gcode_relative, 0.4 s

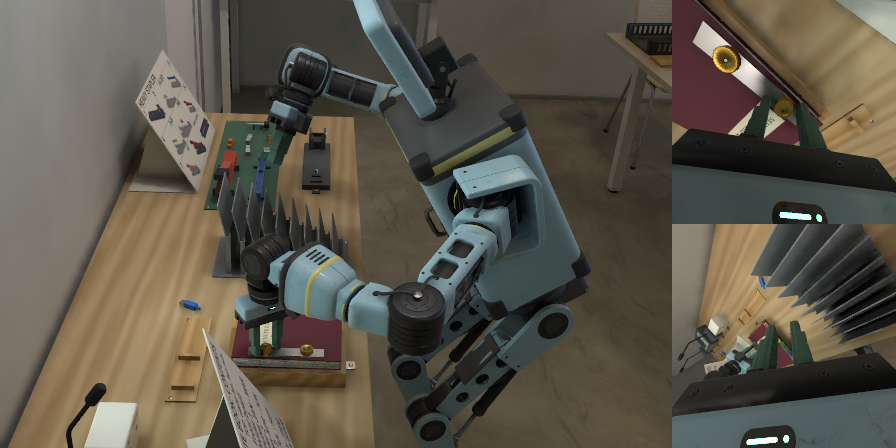R 457 -103 1066, 38 33 -86, -56 -66 -50, 18. L 516 308 860, 0 0 -100, 93 37 0, 34. Base. Camera 633 1624 1916, -16 -85 -51, -99 16 4

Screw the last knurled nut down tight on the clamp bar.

T2 G91 G1 X0.0 Y-0.1 Z0.0 A0.3 B-0.2 C47.0 S34.2
